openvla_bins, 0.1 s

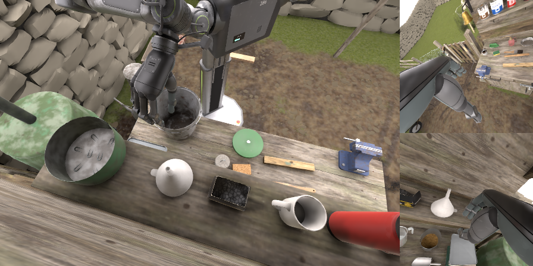R -100 -53 508, 4 64 76, -54 66 -53, 36, tips 18 28 148, 25 82 149, 5 82 149, -15 84 145, -33 86 130. L 745 -539 627, 1 39 92, -48 -80 35, 114, tips 18 13 147, 25 -124 148, 5 -124 149, -15 -125 145, -33 -123 122. Camera 1109, -1 -39 -92

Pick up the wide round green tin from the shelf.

110 134 125 131 128 148 81 128 128 128 128 128 128 128 128 128 128 128 128 128 128 128 128 128 128 128 128 128 255 128 128 128 128 128 128 128 128 128 128 128 128 128 128 128
